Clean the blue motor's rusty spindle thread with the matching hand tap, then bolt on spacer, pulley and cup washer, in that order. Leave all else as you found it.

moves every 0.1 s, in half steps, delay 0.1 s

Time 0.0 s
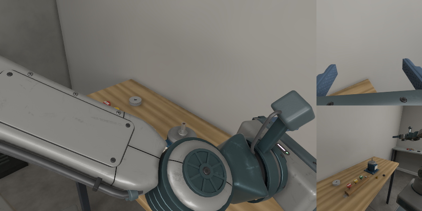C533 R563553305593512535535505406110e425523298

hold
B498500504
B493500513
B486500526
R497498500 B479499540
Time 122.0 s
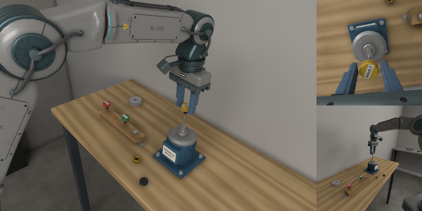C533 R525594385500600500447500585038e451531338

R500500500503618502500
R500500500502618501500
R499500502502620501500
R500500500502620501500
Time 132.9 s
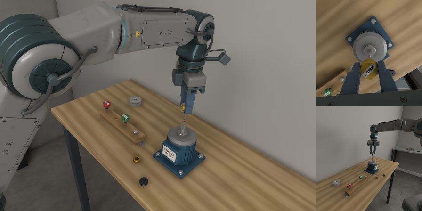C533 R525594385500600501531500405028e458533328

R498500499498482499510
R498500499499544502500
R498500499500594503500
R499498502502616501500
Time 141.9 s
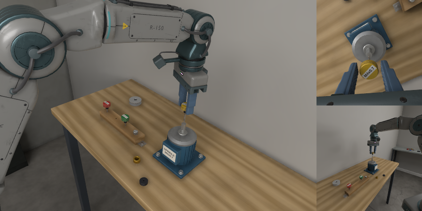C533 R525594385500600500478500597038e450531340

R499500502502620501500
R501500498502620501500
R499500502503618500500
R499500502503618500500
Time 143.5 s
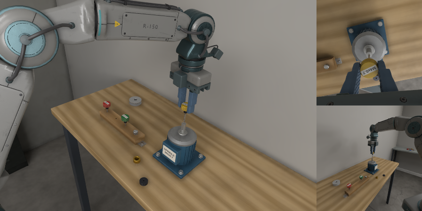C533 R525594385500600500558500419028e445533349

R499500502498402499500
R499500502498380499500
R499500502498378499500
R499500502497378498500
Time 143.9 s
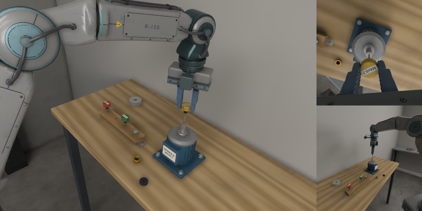C533 R525594385500600501596501473028e446532347

R499500502497380498500
R498500503497380498500
R496500502498378499500
R496500502498378499500
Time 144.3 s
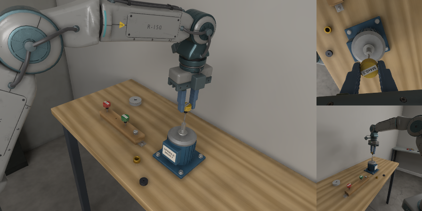C533 R525594385500600500582500557028e448532344

R496500502498378499500e508496479
R496500502498378499500
R494500501498378499500
R496500499498378499500
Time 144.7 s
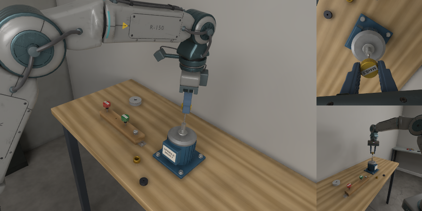C533 R525594385500600501508499600028e450531341

R496500499496378499500
R496500499496380499500
R496500499497380498500
R496498499497378498500
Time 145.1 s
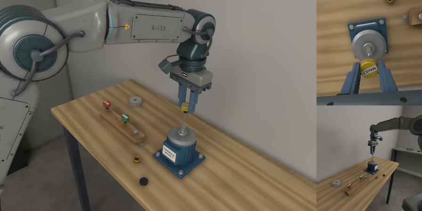C533 R525594386500600501428499569028e451531338

R497498498497378498500e512502481
R497498498497378498500
R500500497497380498500
R500500500497382498500
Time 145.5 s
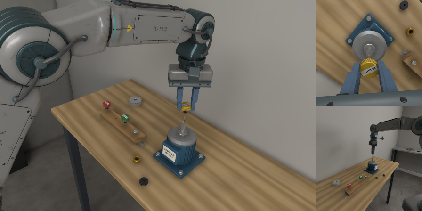C533 R525593385500600501401500487028e453532334

R498500499498382499500
R500500500498380499500
R500500500498380499500
R499496502498382499500
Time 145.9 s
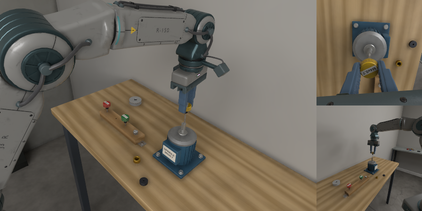C533 R525594385500600500447500415028e455532332

R500494500497382498500e514504481
R501494498500380497500
R501494498498388499500
R498496499498430499500
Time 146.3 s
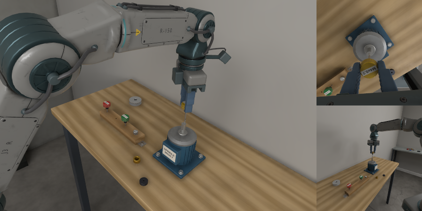C533 R525593385500600500531500405028e458533328

R499498502500474500500
hold
hold
hold
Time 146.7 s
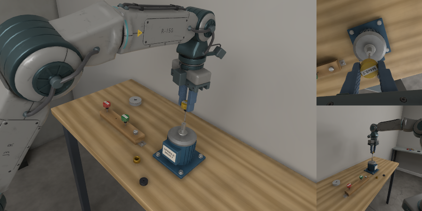C533 R525592385500600500551500414028e459533327

hold
hold
R500502500
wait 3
R493474502500508500500
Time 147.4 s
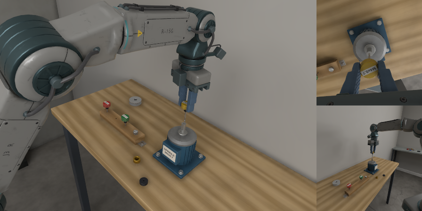C533 R525593385500600500550500414028e459533327

R483452510500520500500
R453458533500538500500
R424480558500556500500
R407506571502568501500
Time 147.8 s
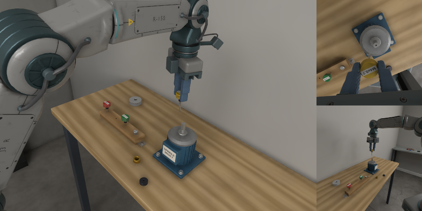C533 R518586390500600500531500405028e456532329

R406522570502574501500
R408534566502580504500
R410540568502584504500
R410544568502584501500
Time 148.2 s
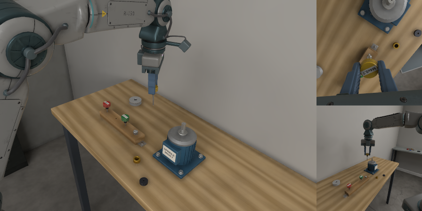C533 R498591405500600500476500403028e447528334

R411546566502584501500
R415550564502582501500
R417556561502580504500
R421566559502576504500e493510537
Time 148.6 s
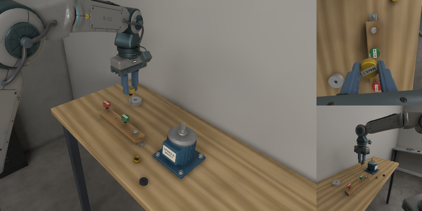C533 R480601419500600500424500434028e441528341

R429572552502570501500e497514538
R451570536502554501500
R473558520502536501500
R490534507502520501500
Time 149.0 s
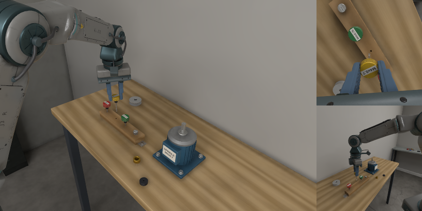C533 R467616428500600500403500474028e439530349

hold
hold
hold
hold
hold
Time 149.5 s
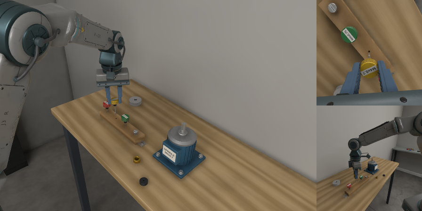C533 R467619428500600501402500480028e439531350

R500514500
R500526500
R500524500
R500514500500496500500
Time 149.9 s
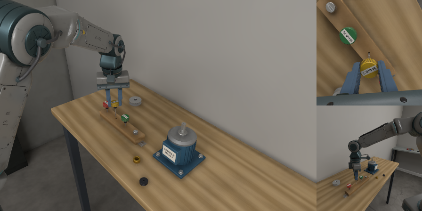C533 R467622428500600500402500480028e440532351

R500508500500480500500
R500506500498464499500
R500504500498456499500
R499502502500454500500
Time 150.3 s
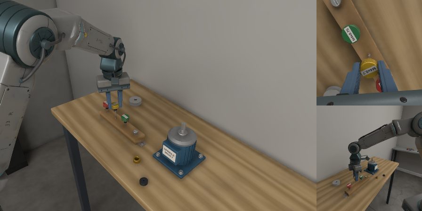C533 R467624428500600500407500463028e441532351

R500502500500454500500
R498502499501452498500
R500502497500452497500
R501502498498454499500
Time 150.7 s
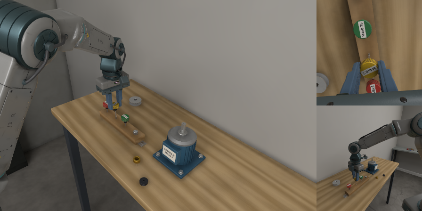C533 R466624428500600501426500433028e443533351

R503504500498454499500
R502504501500454500500
R500506500500454500500
R499508502500456500500
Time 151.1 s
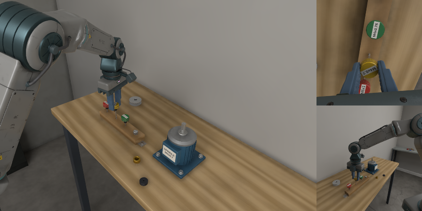C533 R467624428500600500453500412028e445533350

R500508500500472500500
hold
R500508500500500500500
hold
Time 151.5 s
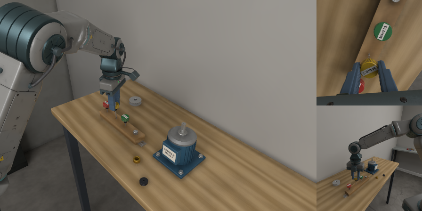C533 R466624428500600500469500405028e446534349

hold
R499502502
R499496502500508500500
R499496502500540500500
R500496500502574501500
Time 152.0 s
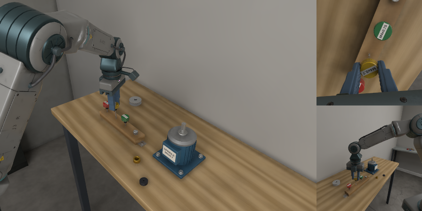C533 R466624429500600500467500406028e446533349

R499498502500590503500
R502500501500594503500e488498506
R502500501500594503500
R503500500500584503500
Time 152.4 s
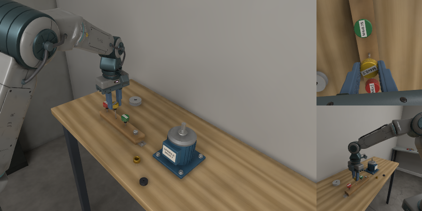C533 R466624429500600500419500441028e442533351

R500502500500536500500
R500504500498484499500
R497504500498458499500
R497502500500452500500
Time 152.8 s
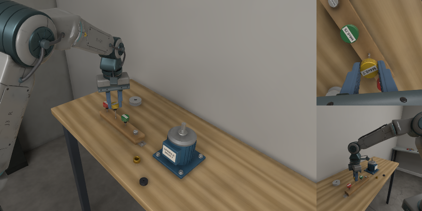C533 R466624429500600500406500467028e441533352

R498502499501452498500
R501502496500454500500
R501502498498454499500
R501502498498454499500
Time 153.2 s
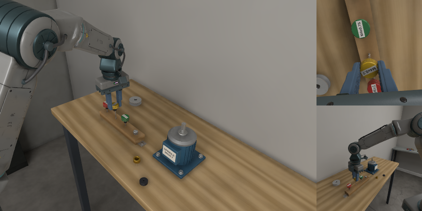C533 R466625429500600501423501436028e443533351

R500500500498454499500
R499500502500454500500
R500502500500454500500
R498504499501456498500
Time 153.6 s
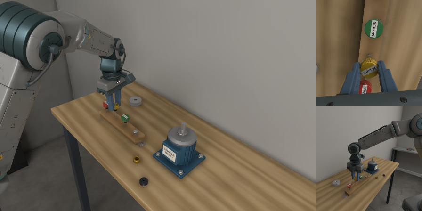C533 R466625429500600500449500414028e445533350

R500502497501472498500
R500500500500490500500
R500500500
hold
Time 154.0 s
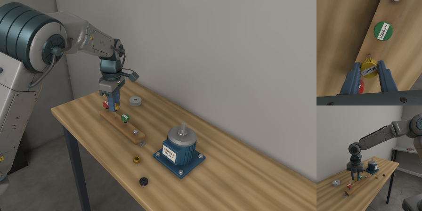C533 R466625428500600500469500405028e446534350

R500500500500498500500
R500506500500482500500
R500514500500464500500e518508499
R501516498500454497500e521508498
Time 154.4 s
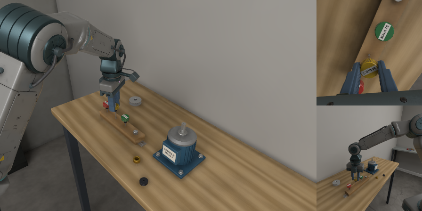C533 R466626429500600500474500403028e447534350

R500512500501452498500
R498510499500454500500
R498510499500454500500
R500510500500454500500
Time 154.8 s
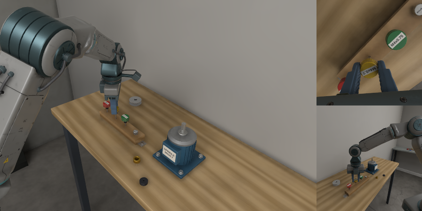C533 R466629428500600500508500400028e451536349

R500508500498456499500
R500504500500474500500
R500502500500490500500
hold
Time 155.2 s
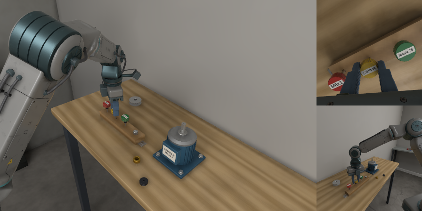C533 R466631428500600500536500407028e453537349

hold
R500500500500502500516
hold
hold
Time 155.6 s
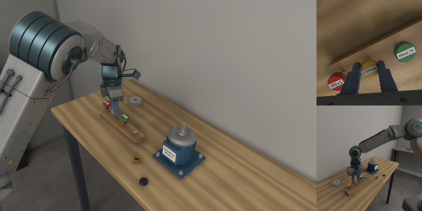C533 R466631428500600500537500407035e453537349

hold
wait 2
R500476500
R502452494501498498500
R518436466507492490500
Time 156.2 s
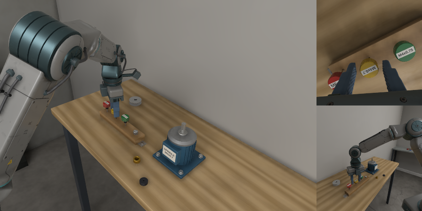C533 R466629428500600500537500407044e453536349

R536438435512486484503
R549464407516482479500
R555498396515480476500
R560522393515480474500
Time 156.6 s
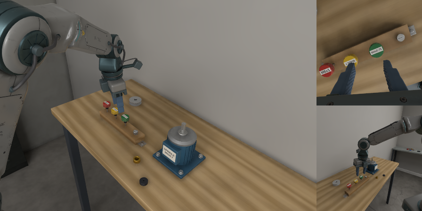C533 R473618416509599508545503411047e443527334

R559530394515480474500
R556536395512480474500
R554542401511482476500
R543548422508486479500
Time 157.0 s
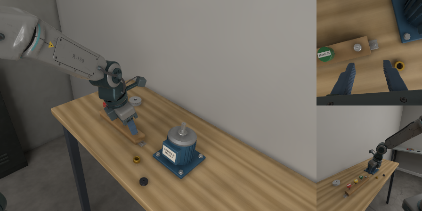C533 R485624393525594522558503419047e427520321

R530546450506492485500
R514528478503496492500
R503510492
hold
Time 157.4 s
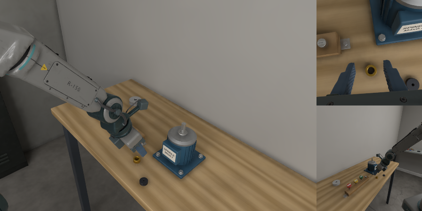C533 R492633381533590529564501423047e427520319

hold
R497524500
R494546501
R496548502499498502500
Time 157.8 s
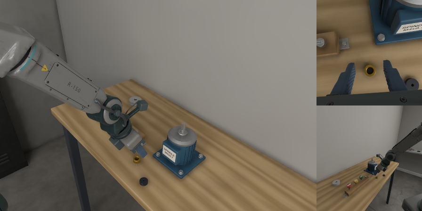C533 R491635381534590528564500423047e428520320

R497534500
R498518499
hold
hold
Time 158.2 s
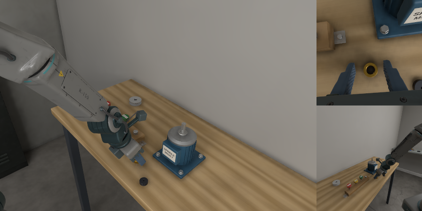C533 R491643381533590528565500424047e433522323

hold
hold
hold
R503500500
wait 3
